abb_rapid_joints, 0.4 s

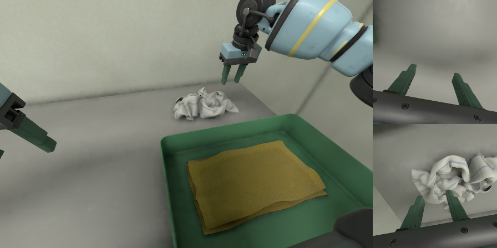R joints 139 38 -88 69 -89 95 -148, 664 -297 154, 18 0 -98, 1 100 0, 42. L joints 155 51 -89 121 109 -97 71, 440 214 194, 17 0 -98, 0 100 0, 70. Torso joints 278. Base. Head -14 43. Camera 233 -20 384, 71 -18 -68, -25 -97 0
T_ROB_R: MoveAbsJ [139.0,37.6,-88.2,69.0,-88.8,94.6,-148.1], vmax, fine, tool0;
T_ROB_R: g_MoveTo 41.7;
T_ROB_L: MoveAbsJ [154.6,51.1,-89.3,120.5,108.9,-97.2,70.7], vmax, fine, tool0;
T_ROB_L: g_MoveTo 69.7;
Set_torso [277.9];
Set_base [0.0,0.0,0.0];
Set_head [-14.3,43.0];

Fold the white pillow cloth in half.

T_ROB_R: MoveAbsJ [133.4,42.1,-90.1,69.7,-89.0,91.3,-152.3], vmax, fine, tool0;
T_ROB_R: g_MoveTo 35.6;
T_ROB_L: MoveAbsJ [154.8,51.0,-89.2,120.4,109.0,-97.4,70.6], vmax, fine, tool0;
Set_torso [276.5];
